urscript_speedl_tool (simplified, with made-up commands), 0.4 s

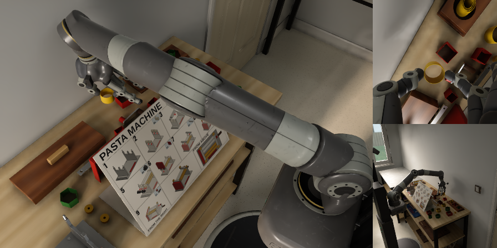R -225 818 756, 10 98 15, 99 -8 -13, 43, tips 0 -35 175, 30 116 164, 0 31 178, -30 118 163. Base. Camera 915, 4 79 61, 100 -5 0

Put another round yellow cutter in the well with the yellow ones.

speedl(in_tool([0.164, 0.111, 0.007, 0.02, 0.01, -0.02]), a=5)
rq_move(207)
set_thumb([0.000, 0.000, 0.000])
set_index([0.000, 0.000, 0.000])
set_middle([0.000, 0.000, 0.000])
set_ring([0.000, 0.000, 0.000])
set_base([0.000, 0.000, 0.000])
